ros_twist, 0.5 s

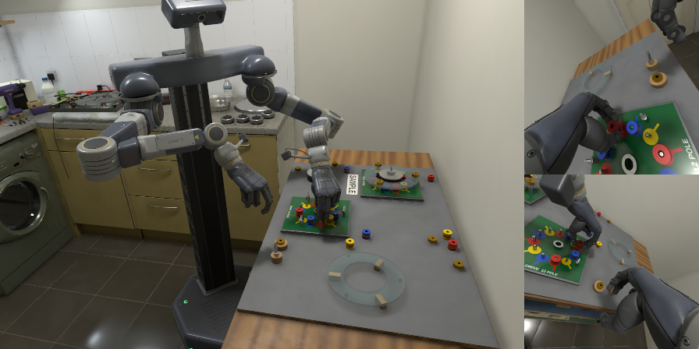R 435 -9 135, 0 0 -100, 87 50 0, 44, tips 15 17 124, 24 76 126, 7 76 125, -10 40 66, -21 39 59. L 490 184 71, 1 -1 -100, -94 34 -1, 17, tips 15 -31 124, 23 -62 124, 6 -63 125, -10 -42 57, -21 -41 52. Base. Camera 1269 -397 707, -80 40 -45, 47 88 -6

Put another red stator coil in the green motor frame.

right_twist: {linear: {x: 0.000, y: 0.000, z: 0.000}, angular: {x: 0.00, y: 0.00, z: 0.00}}
right_gripper: {position: 0.044}
right_thumb: {thumb_x: 0.000, thumb_y: 0.000, thumb_z: 0.000}
right_index: {index_x: 0.000, index_y: 0.000, index_z: 0.000}
right_middle: {middle_x: 0.000, middle_y: 0.000, middle_z: 0.000}
right_ring: {ring_x: 0.000, ring_y: 0.000, ring_z: 0.000}
right_little: {little_x: 0.000, little_y: 0.000, little_z: 0.000}
left_twist: {linear: {x: -0.002, y: 0.000, z: -0.044}, angular: {x: -0.02, y: -0.02, z: 0.00}}
left_gripper: {position: 0.000}
left_thumb: {thumb_x: 0.002, thumb_y: -0.011, thumb_z: -0.004}
left_index: {index_x: 0.001, index_y: 0.008, index_z: -0.001}
left_middle: {middle_x: 0.000, middle_y: 0.006, middle_z: -0.003}
left_ring: {ring_x: 0.000, ring_y: -0.002, ring_z: -0.002}
left_little: {little_x: -0.001, little_y: -0.002, little_z: -0.002}
cmd_vel: {linear: {x: 0.000, y: 0.000}, angular: {z: 0.000}}
